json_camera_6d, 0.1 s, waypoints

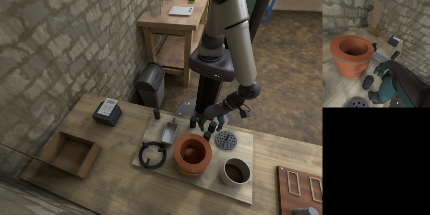R 227 97 729, 5 79 62, -99 -7 16, 52, tips 15 13 124, 24 80 126, 6 80 125, -10 41 63, -22 40 58. Camera 1600, -10 -58 -81
{"arm": {"position": [0.227, 0.097, 0.729], "rotation": [-0.166, 0.615, -0.771, -0.985, -0.066, 0.159], "gripper": 0.052, "thumb": [0.015, 0.013, 0.124], "index": [0.024, 0.080, 0.126], "middle": [0.006, 0.080, 0.125], "ring": [-0.010, 0.041, 0.063], "little": [-0.022, 0.040, 0.058]}}

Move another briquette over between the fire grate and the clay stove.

{"arm": {"position": [0.219, 0.108, 0.723], "rotation": [-0.158, 0.607, -0.779, -0.986, -0.060, 0.154], "gripper": 0.052, "thumb": [0.015, 0.013, 0.124], "index": [0.024, 0.080, 0.126], "middle": [0.006, 0.081, 0.125], "ring": [-0.010, 0.041, 0.064], "little": [-0.022, 0.040, 0.059]}}
